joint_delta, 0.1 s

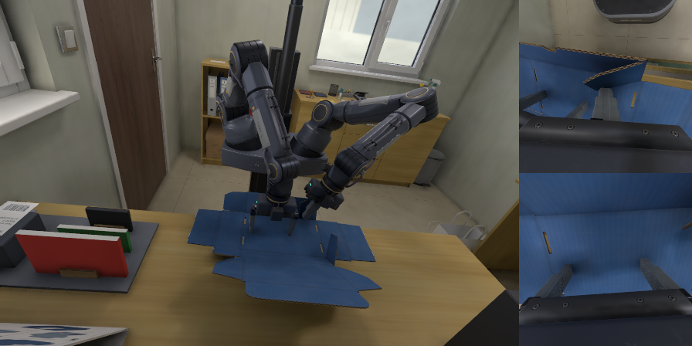R joints -24 58 -8 86 -17 44 33, 508 -33 15, 1 0 -100, 0 100 0, 110. L joints 29 54 47 105 -53 47 44, 454 85 42, -1 -35 -94, 3 93 -35, 0. Torso joints 485. Base. Camera 1058 -146 560, -85 8 -53, 2 99 12

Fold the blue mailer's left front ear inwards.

R503508500502499494498501 L539483541472551543438500 B500500500
